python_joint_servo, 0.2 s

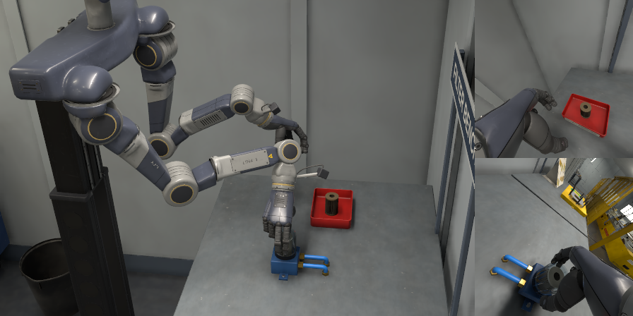R joints -39 39 11 52 -40 -110 116, 488 -61 940, 0 0 -100, -3 -100 0, 66, tips 15 6 125, 23 88 125, 6 87 125, -10 40 66, -21 39 60. L joints -10 2 7 116 -19 -80 57, 470 231 1036, 28 -23 -93, -63 -78 0, 65, tips 15 -7 125, 24 -86 126, 6 -87 126, -10 -41 65, -22 -39 60. Torso joints 745. Base. Camera 700 -1375 2014, -21 83 -52, 98 21 -5
right.servo_j([-0.677, 0.689, 0.193, 0.915, -0.691, -1.911, 2.018])
right.gripper.move(0.066)
right.move_thumb(0.015, 0.006, 0.125)
right.move_index(0.023, 0.088, 0.125)
right.move_middle(0.006, 0.087, 0.125)
right.move_ring(-0.010, 0.040, 0.066)
right.move_little(-0.021, 0.039, 0.060)
left.servo_j([-0.172, 0.042, 0.127, 2.020, -0.323, -1.399, 1.002])
left.gripper.move(0.065)
left.move_thumb(0.015, -0.007, 0.125)
left.move_index(0.024, -0.086, 0.126)
left.move_middle(0.006, -0.087, 0.126)
left.move_ring(-0.010, -0.041, 0.065)
left.move_little(-0.022, -0.039, 0.060)
torso.move(0.745)
base.move(0.000, 0.000, 0.000)

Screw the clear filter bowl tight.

right.servo_j([-0.661, 0.500, 0.075, 1.188, -0.682, -1.750, 1.613])
right.move_thumb(0.015, 0.007, 0.125)
right.move_index(0.024, 0.088, 0.125)
right.move_middle(0.006, 0.088, 0.125)
right.move_ring(-0.010, 0.041, 0.065)
right.move_little(-0.021, 0.039, 0.059)
left.servo_j([-0.172, 0.043, 0.127, 2.018, -0.324, -1.398, 1.003])
left.move_thumb(0.015, -0.006, 0.125)
left.move_index(0.024, -0.087, 0.126)
left.move_ring(-0.010, -0.041, 0.066)
left.move_little(-0.021, -0.039, 0.060)
